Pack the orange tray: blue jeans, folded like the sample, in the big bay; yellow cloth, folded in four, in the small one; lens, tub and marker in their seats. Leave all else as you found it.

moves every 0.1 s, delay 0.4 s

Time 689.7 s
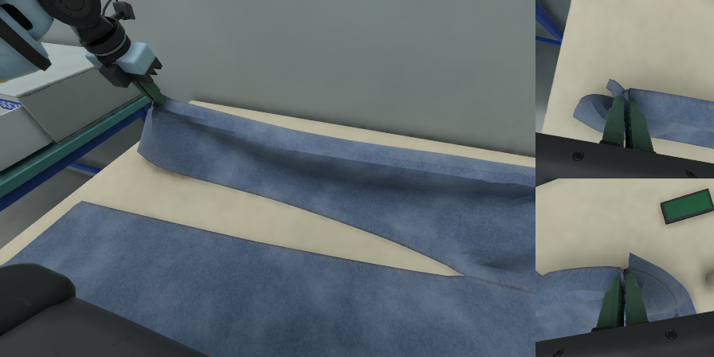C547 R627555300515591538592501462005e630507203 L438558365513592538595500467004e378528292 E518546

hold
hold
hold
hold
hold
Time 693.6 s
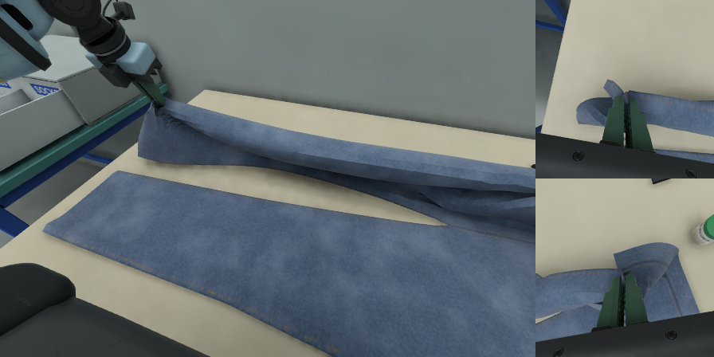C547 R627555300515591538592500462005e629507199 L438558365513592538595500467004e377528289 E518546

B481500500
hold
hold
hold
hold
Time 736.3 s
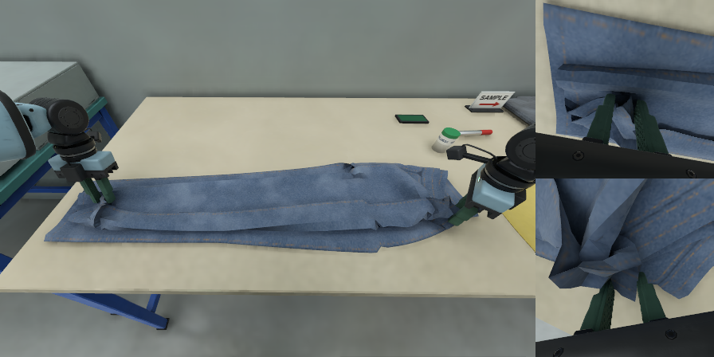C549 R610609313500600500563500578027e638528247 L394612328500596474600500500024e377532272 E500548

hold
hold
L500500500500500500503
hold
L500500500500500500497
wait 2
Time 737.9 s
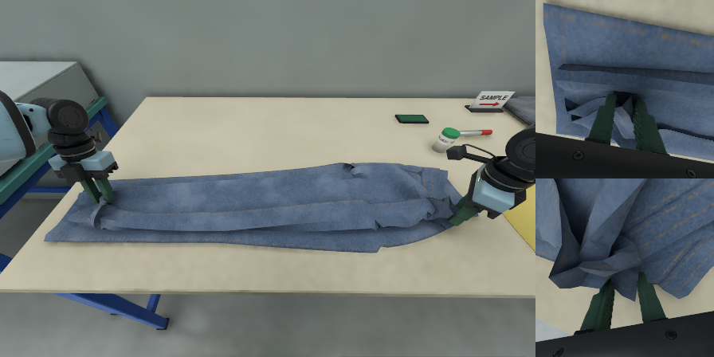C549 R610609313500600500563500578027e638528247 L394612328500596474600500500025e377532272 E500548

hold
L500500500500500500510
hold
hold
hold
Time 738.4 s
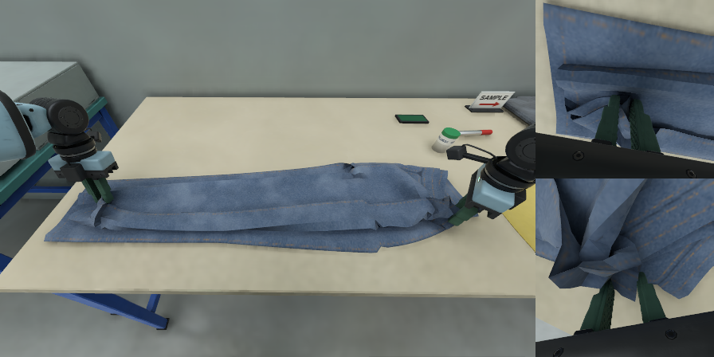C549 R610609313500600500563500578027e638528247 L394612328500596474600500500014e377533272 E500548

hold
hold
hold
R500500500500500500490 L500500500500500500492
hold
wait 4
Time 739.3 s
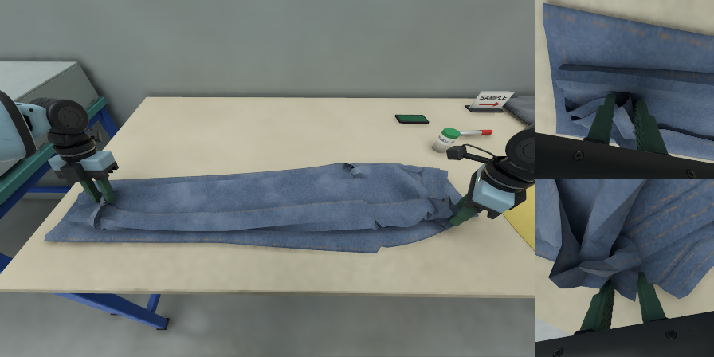C549 R610609313500600500563500578018e638528247 L394612328500596474600500500016e377532272 E500548

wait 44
R499500500500500500492 L500501500500500500493
hold
L501500499
hold
R500500500500500500495 L500500500500500500495
hold
hold
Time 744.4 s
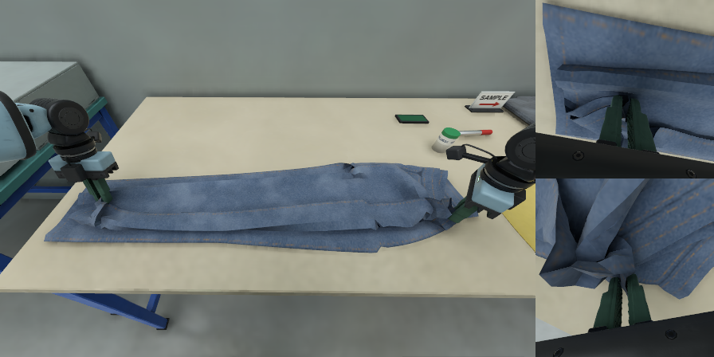C549 R610609313500600500563500577009e638528247 L394612328500596474600500500008e377533272 E500548

hold
hold
R500500500500500500490
hold
hold
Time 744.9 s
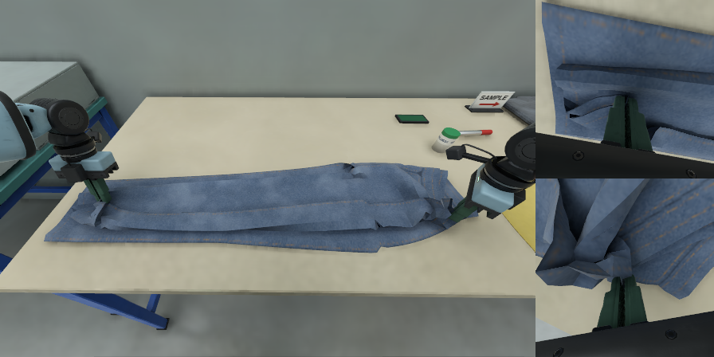C549 R610609313500600500563500577004e638528247 L394612328500596474600500500003e377533272 E500548

R501497501 L499497500
R504493501 L498492500
R505489501 L497487499
R506488502 L496486499
R506488502 L496486500
R506489502 L496487501
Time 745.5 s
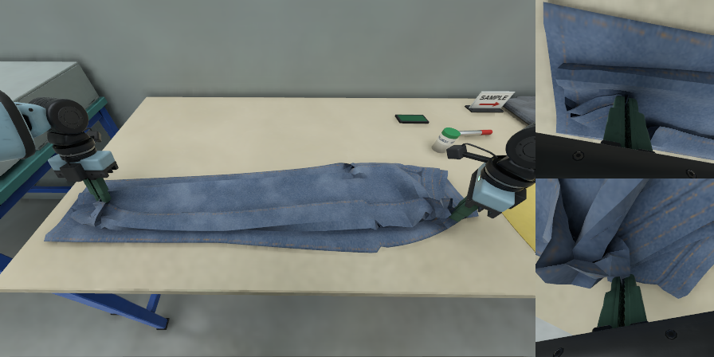C549 R610607314500600500563500578003e639528246 L394610328500596474600500500003e377532272 E500548

R504491501 L497489500
hold
R501499500 L500499500
hold
hold
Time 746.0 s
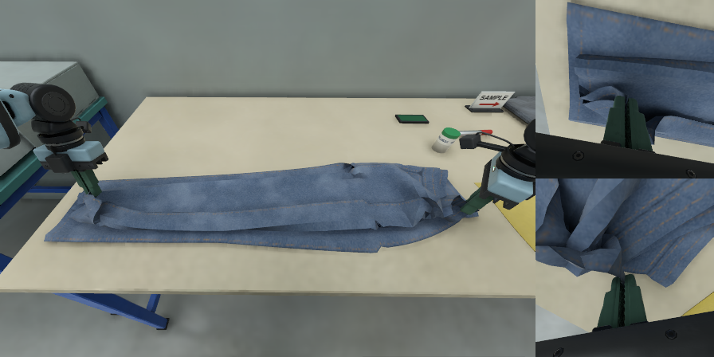C549 R613601315500600500563500577003e639527245 L392603328500597474600500500003e375529270 E500548

hold
R503495504501497499500 L497494502504495501500
R506489509501495498500 L494489505507491501500
R508486511502494497500 L493486506508489501500
R507487510502493497500 L493487506507488501500
R508487510502493497500 L493486507507488501500
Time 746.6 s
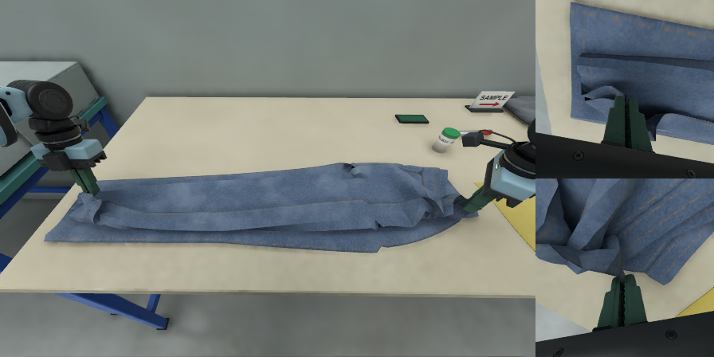C549 R614601315500600500563500578003e639527245 L392603328500597474600500501003e375528269 E500548

R508486510502493497500 L492486507508488501500
R508486511502493497500 L492486506508488501500
R507487511502493498500 L492487506508489501500
R507487510502493498500 L493486506508489501500
R508487510502493497500 L493486506508488501500
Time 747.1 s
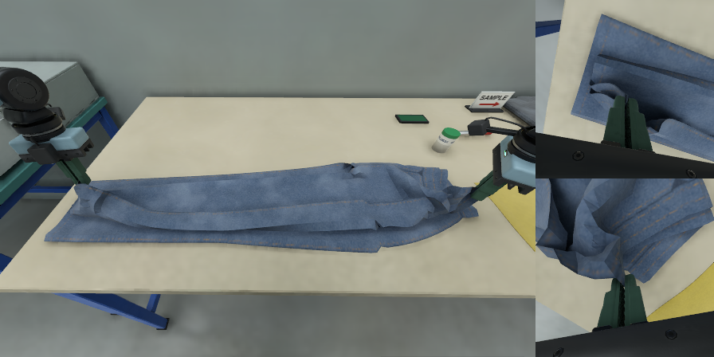C549 R618594320505600504553494585003e638524246 L388596332502599488597501522003e371525263 E500548

R508486510502493497500 L492486506507488501500e494500490
R507487511502493497500 L492486507507488500500
R505488514503494497500 L495486510507489499500
R504489517505495496500 L497486514507490499500
R503489519505495496500e496498507 L497487516507491498500
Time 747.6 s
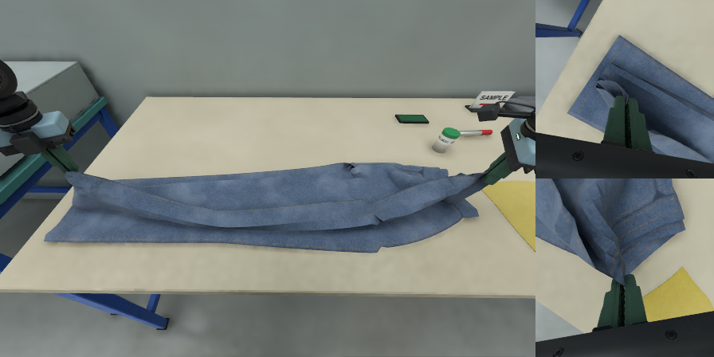C549 R622587326509599508541489591003e636521248 L384588335501600503590498543003e367524258 E500548

R503489520505495496500 L497487516507491498500
R503489519506495496500 L497487516507490497500
R503489519506494496500 L498487516506490497500
R503489519506494496500 L497486516506490498500
R503489519505495496500 L497486516507491498500
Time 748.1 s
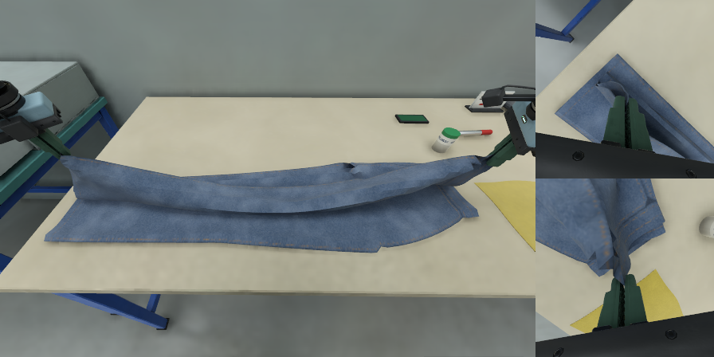C549 R624581334514598516530481593003e634519252 L382581342502599516580489559003e367523257 E500548

R502489519505495496500 L497486515507491498500
R502488519505495496500 L497487515507490498500
R503488519506495497500 L497486516507490497500
R503489518506495497500 L497486516507490497500
R503489518506495496500 L497486515507491498500
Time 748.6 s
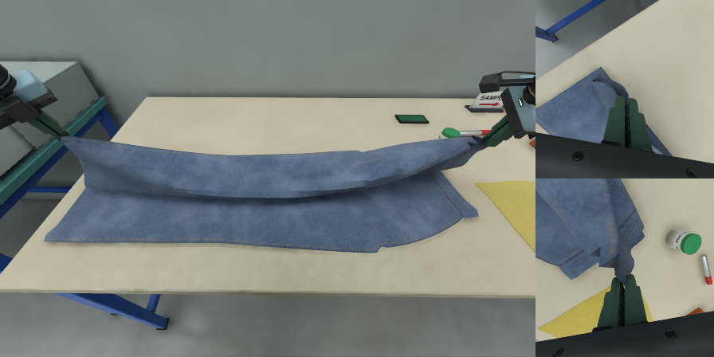C549 R626575345519595527519470593003e631517255 L380574350502596528568478570003e369521258 E500548

R502489518505495496500 L497487514506491498500
R502493511503497497500 L498492509504494499500
hold
hold
R500499500
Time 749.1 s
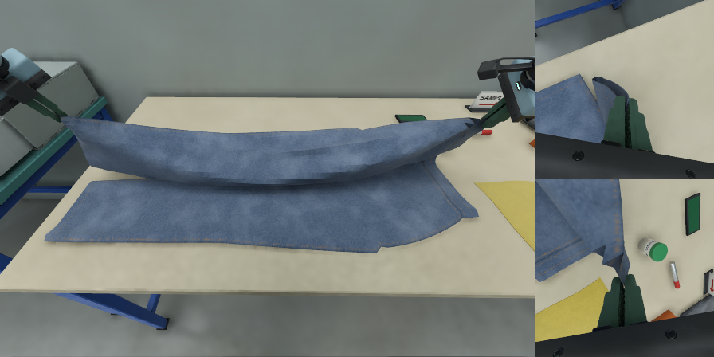C549 R627569355521590538508460591003e628515259 L379567358501592540553466577003e370519260 E500548

hold
hold
hold
hold
hold
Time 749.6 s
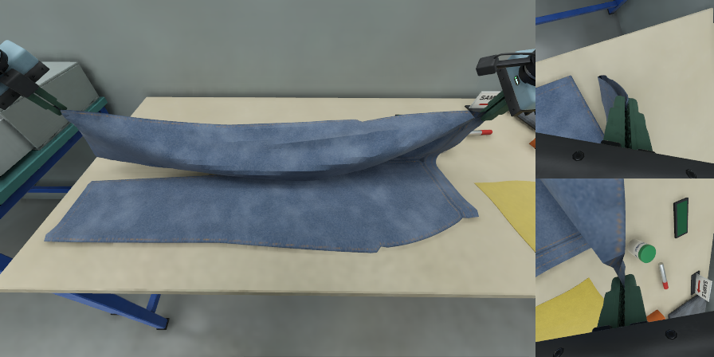C549 R627568357522589540505458591003e628515259 L379566360500591542550464579003e371519260 E500548

hold
hold
hold
hold
hold
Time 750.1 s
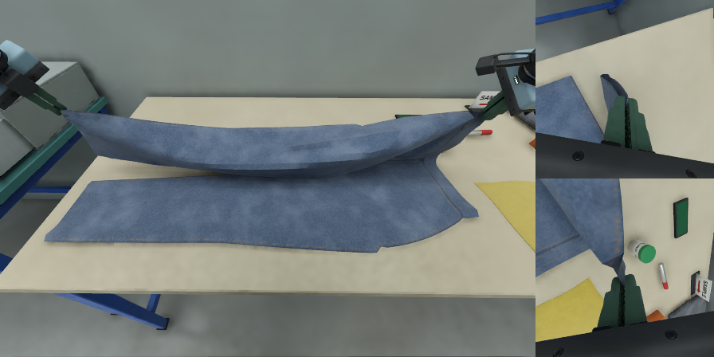C549 R627568357522589540505458591003e628515259 L379566360500591542550464579003e371519260 E500548

hold
hold
hold
R502499501503500500500 L498498502502500500500
R503498503505500500500 L497496504504500500500
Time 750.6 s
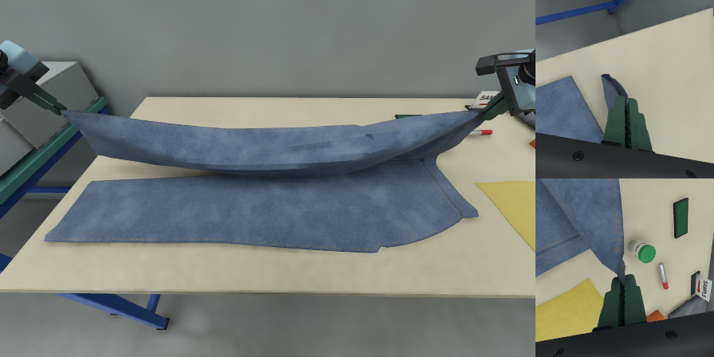C549 R627568357522589540505458591003e628515259 L379566360500591542550464579003e371519260 E500548

R504497504506500500500 L497495504504500500500
R503497504506500500500 L497495504504500500500
R503497504506500500500 L497495504504500500500
R503497504507500500500 L497495504504500500500
R504497504507500499500 L497495504505500500500
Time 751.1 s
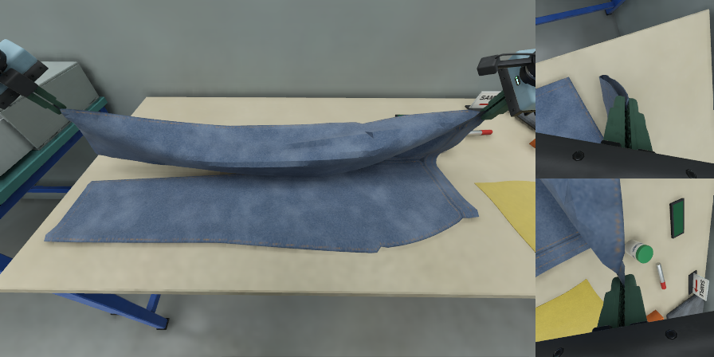C549 R628568358522587543506454589003e629516258 L378565361500589545550461577003e370519260 E500548

R504497504506500499500 L497495504504499500500
L497496502503499500500
hold
hold
hold
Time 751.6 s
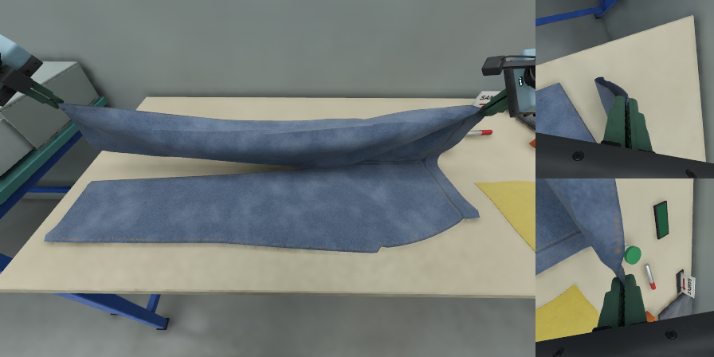C549 R629566360522582553505445583003e631517255 L377562363500586552550455574003e369519258 E500548

hold
hold
hold
hold
hold
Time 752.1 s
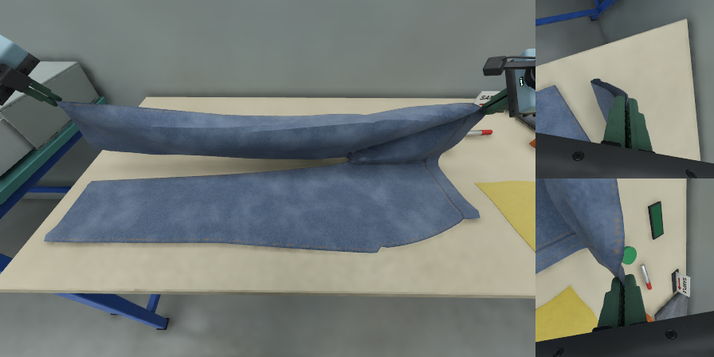C549 R629566361522581554505443582003e631517255 L377562364500585553550454573003e369519258 E500548

hold
hold
hold
hold
hold
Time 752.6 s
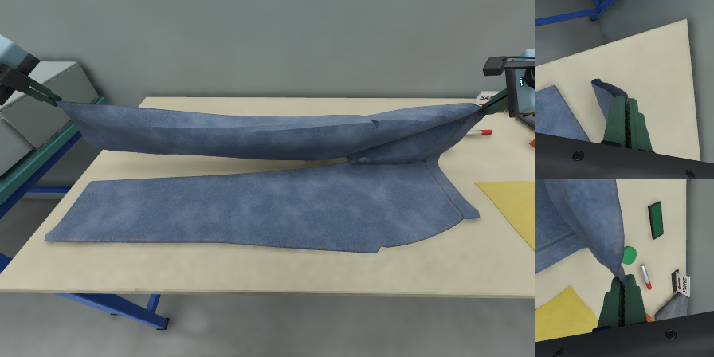C549 R629566360522581554505443582003e631517255 L377562364500585553550454573003e369519258 E500548

hold
hold
hold
hold
hold
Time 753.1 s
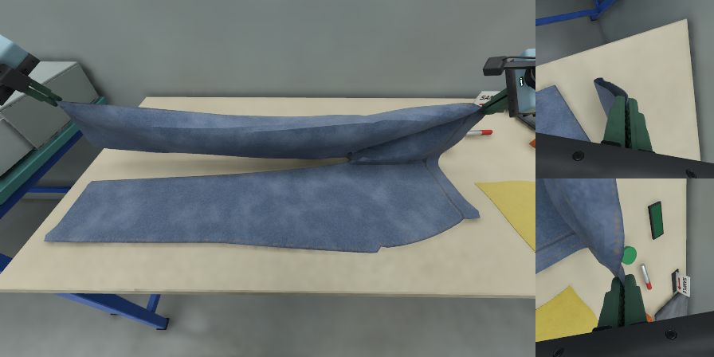C549 R629566360522581554505443582003e631517255 L377562364500585553550454573003e369519258 E500548

hold
hold
hold
hold
hold
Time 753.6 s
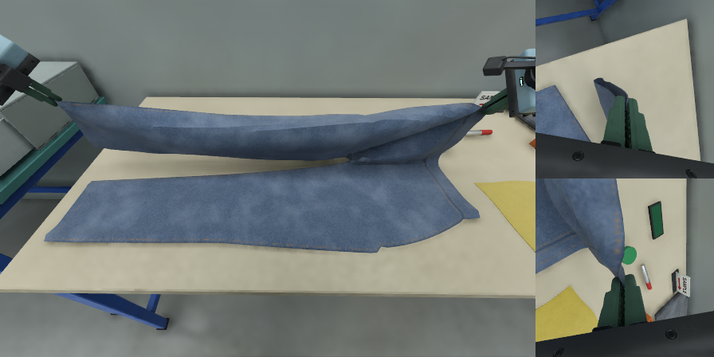C549 R629566360522581554505443582003e631517255 L377562364500585553550454573003e369519258 E500548

hold
hold
hold
hold
hold
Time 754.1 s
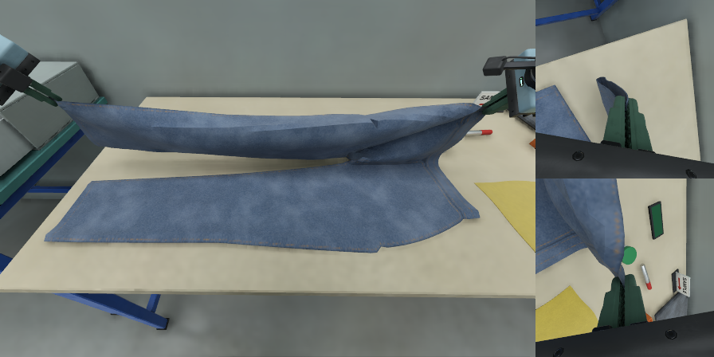C549 R629566360522581554505443582003e631517255 L377562364500585553550454573003e369519258 E500548

hold
hold
hold
hold
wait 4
R501499500501500500500 L500501500
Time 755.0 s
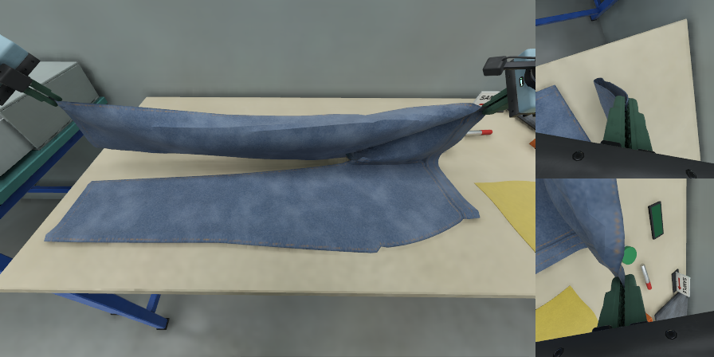C549 R629566360522581554505443582003e631517255 L377562364500585553550454573003e369519258 E500548

R502501500 L500508501501500500500
R502503500502500500500 L499515502502500500500
R501505499503500500500 L499519503503500500500
R501505499503501500500 L499520503503500501500
R501504500503501499500 L499520502504500501500e495512498
R501504499503500499500 L499519501504500500500
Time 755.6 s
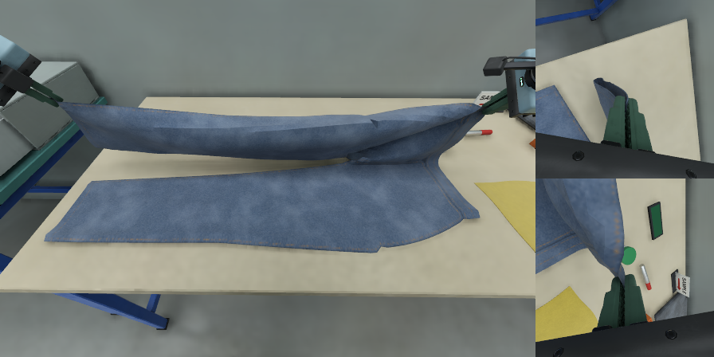C549 R629567361522580555505443582003e632518255 L377564364500584554550453573003e368521258 E500548

R501505491503500500500 L499515492504500500500
R501505482504500500500 L499510482504499500500
R502505478505500500500 L499507477505499500500
R501505477505500500500 L499507476505500500500
R501506478505500500500 L499508477505500500500
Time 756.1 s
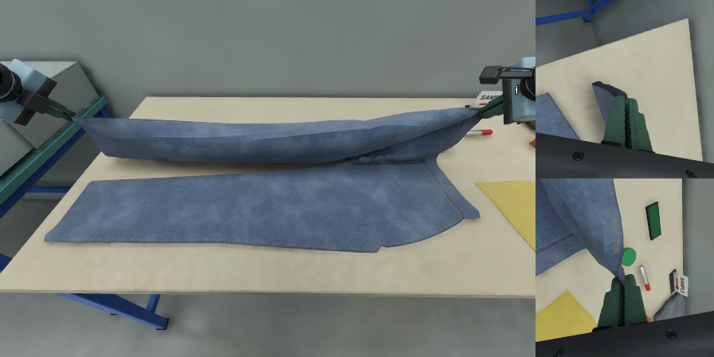C549 R629569360522577559505439579003e634520251 L377574365500581559550449570003e366525255 E500548

R501506478505500499500 L500508476505500500500
R501509478505501499500 L500508473505500500500
R501511478505501500500 L499510470504500500500
R501512478505500500500 L499510469504500500500
R501512478505500500500 L499510468505500500500
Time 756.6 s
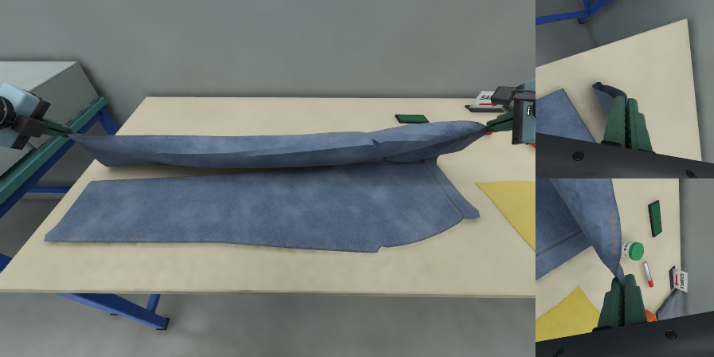C549 R629572349522572566505432573003e641527238 L377578353500575566550443565003e358531241 E500548

R501512478505501500500 L500510468505500500500
R500512479505501500500 L500510468504499500500
R500514482504500499500 L499512471504499500500
R501516485503500499500 L499515473504500500500e502521468
R501517486503500500500 L499516474504500500500e503517467
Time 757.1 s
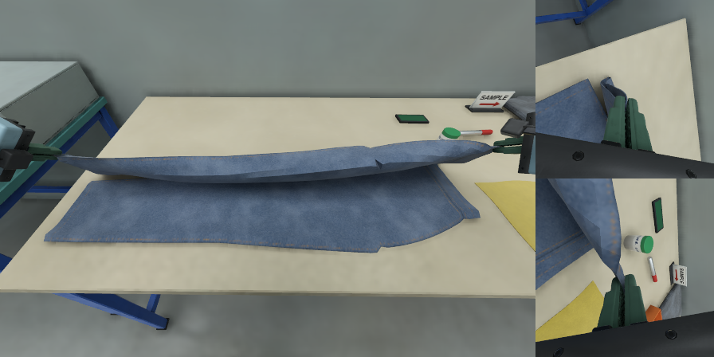C549 R629578337522566572505426567003e645540225 L377583338500569572550437560003e353543222 E500548

R501516486504500500500e499516482 L499516474504500500500
R501517485504500500500 L499516474504500500500
R500516486503500500500 L499515475504500500500
R501517489502501500500 L499515479
R501517492 L499515484502500500500
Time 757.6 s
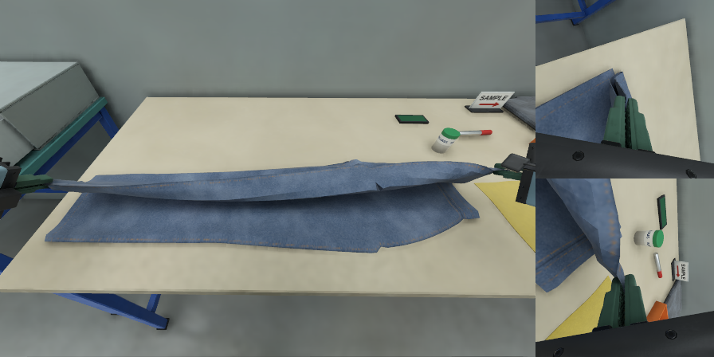C549 R629587329522561576505422562003e646551215 L377591323500564577550433555003e355554205 E500548

R501517493501500499500 L498514486
R500516493 L498514486502499500500
R500517493501500500500 L499514486
R501516493 L499513488501500500500
R501510496 L499508492
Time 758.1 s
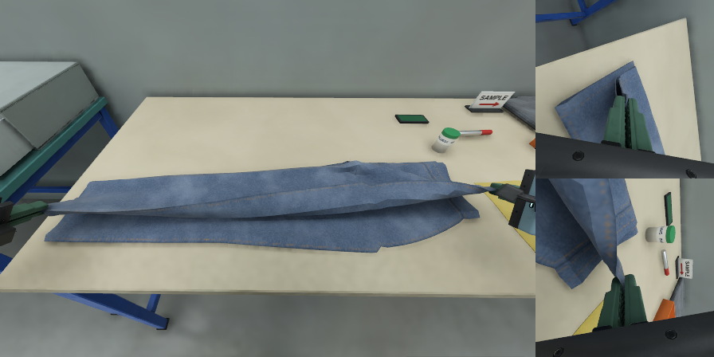C549 R629595323523558578505419559003e645556208 L376599312501559581550430551003e358561192 E500548

hold
hold
hold
hold
hold
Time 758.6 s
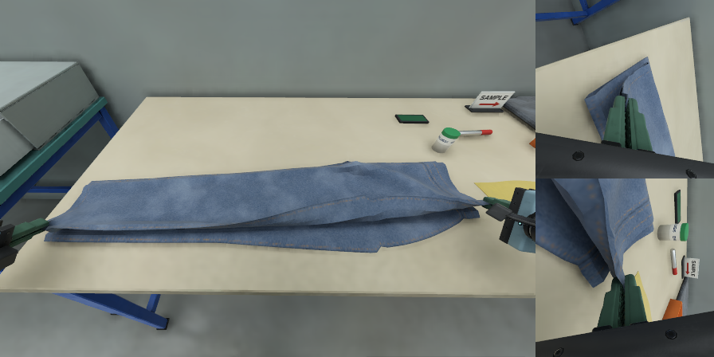C549 R629602320522557579504419558003e644558206 L376604307500558582550429550003e361564187 E500548

hold
hold
hold
hold
hold
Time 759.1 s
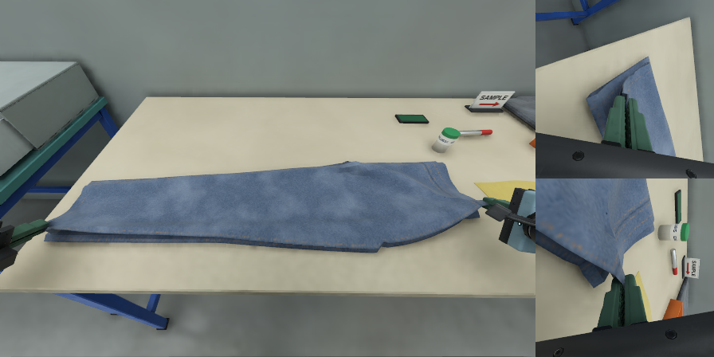C549 R629602320522557579504419558003e644558206 L376604307500558582550429550003e361564187 E500548

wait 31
R501504498499500500500 L499503498499500501500
R501507497498500500500 L498506497497500501500
R501509496497501500500 L498508496496499500500
R501508497497501500510 L498507496497499500510
R501505498498500500507 L498504497498500500507
hold
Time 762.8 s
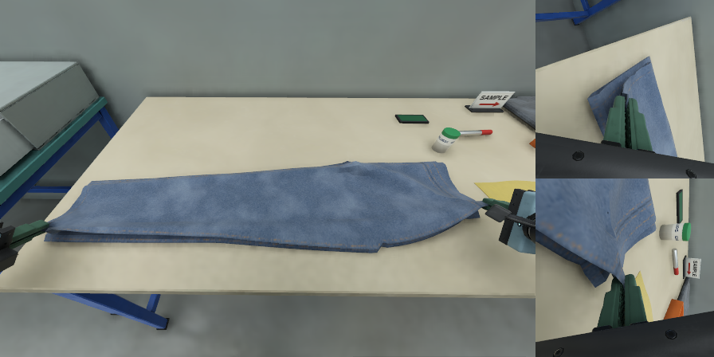C549 R629604319522559578504420559003e644558206 L376605306500559581551430551003e361564187 E500548

R499500499
R499500499500500500510 L500501500500500500510
hold
L500500499
hold
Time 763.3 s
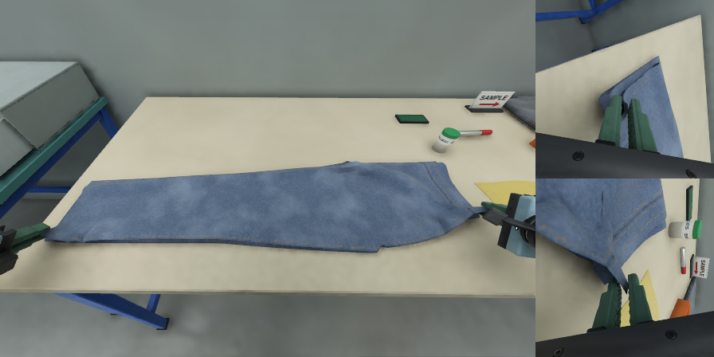C549 R629606318523561576505421562010e644558206 L375607305500562579550432553010e361563187 E500548

R500500500500500500510 L500500500500500500510
L500500500
R501499498499500500500 L498500498499500500500
R506496492496500500500 L492497493496500500500
R512493486494500500500 L486495489494500500500
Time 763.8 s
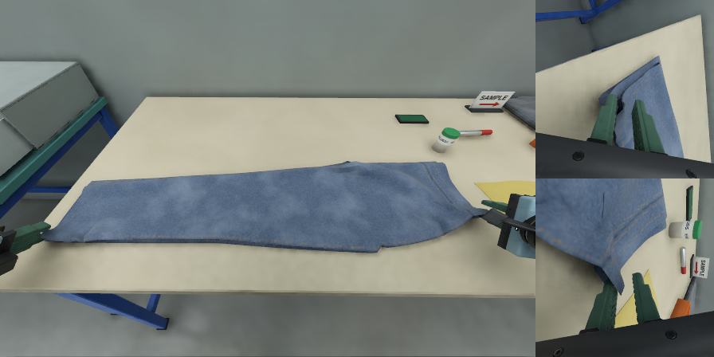C549 R629606318523561576505421562030e644558206 L375607305500562579550432553030e361563187 E500548

R515492482492500500500 L483493487492500500500
R514491483492500501505 L484493488491500500506e498486497
R509490491491503504500 L490492495490504502500e494483507
R503489499490507507506 L498491504489508505511
R500488503490508508500 L502490510489510506500
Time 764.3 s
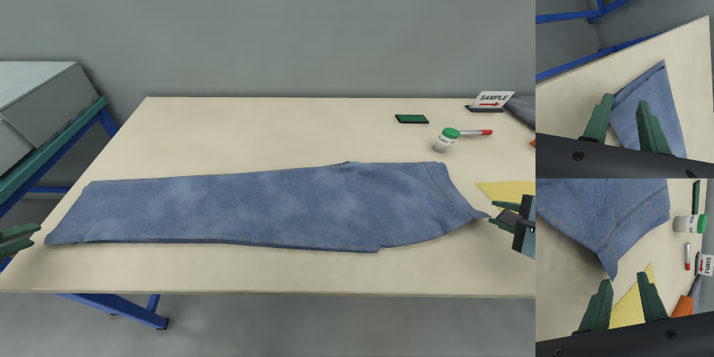C549 R633604313523567571505427568030e643560201 L370605301500568574550436559030e361560185 E500548

R499488502490508509506 L501490510489511505506
R500487502490508509500 L501490508489511505500
R499487502490508509506 L501489508488510506506
R499487502490509509500 L501489509488510506500
R499488502490508509506 L501489509489510505505
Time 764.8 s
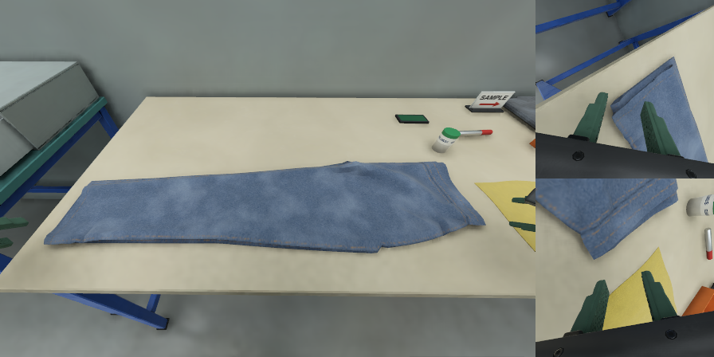C549 R636598311520580556521441578047e645555206 L368600302504581559563452562047e356552193 E500548

R499487502490508509500 L501489508489510505500
R499486501490508508505 L501489508489511506506
R499486501490508508500 L500489508489511506500
R499487502490508509506 L500489508488510506506
R498487502491508509500 L500489508488510506500
